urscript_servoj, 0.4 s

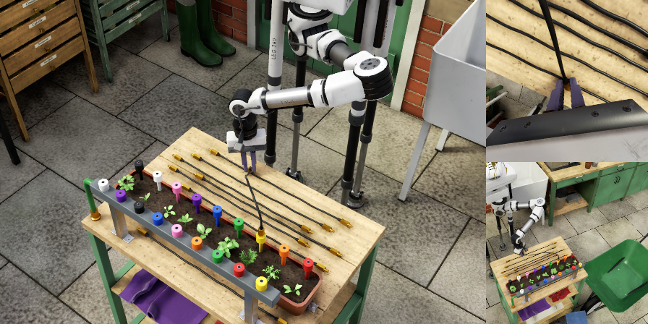R joints -54 106 103 135 95 77 -107, 596 -33 868, 10 14 -98, 45 -89 -9, 13. Torso joints 639. Base. Camera 1743 504 2199, -63 -30 -72, -43 90 -1
servoj([-0.9368, 1.8486, 1.7942, 2.3538, 1.6517, 1.3446, -1.8726])
rq_move(224)
set_torso([0.639])
set_base([0.000, 0.000, 0.0000])

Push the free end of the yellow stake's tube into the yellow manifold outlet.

servoj([-0.9463, 1.8693, 1.7521, 2.3631, 1.6098, 1.3590, -1.8679])
rq_move(254)
